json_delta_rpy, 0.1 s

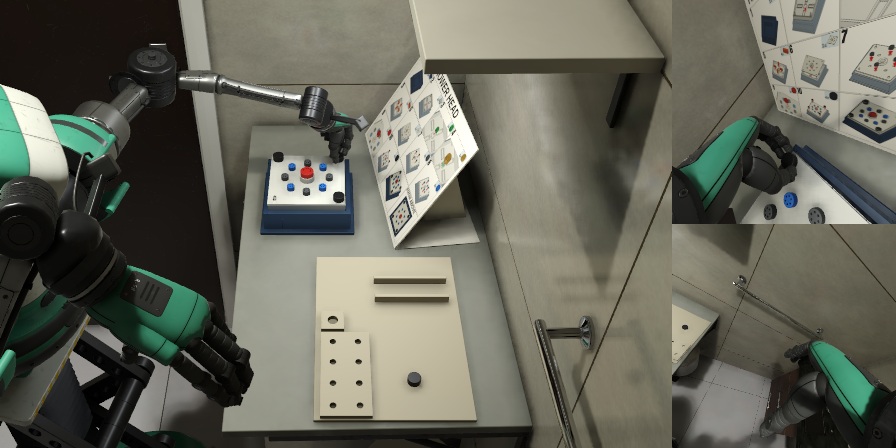R 439 -271 547, 0 0 -100, 100 0 0, 96, tips 15 -12 123, 21 106 124, 4 106 125, -13 107 122, -28 104 102. L 421 658 94, -1 0 -100, -22 -98 0, 17, tips 16 -29 124, 24 -61 125, 6 -61 125, -10 -40 60, -21 -41 54. Base. Camera 665 -671 1154, -13 71 -69, 98 19 1

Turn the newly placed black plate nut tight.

{"left": {"position": {"x": -0.3, "y": -0.3, "z": -0.3}, "rotation": {"roll": -0.3, "pitch": 0.2, "yaw": -10.5}, "grip": 0.03, "little": {"little_x": -0.1, "little_y": -0.6, "little_z": -1.4}}}
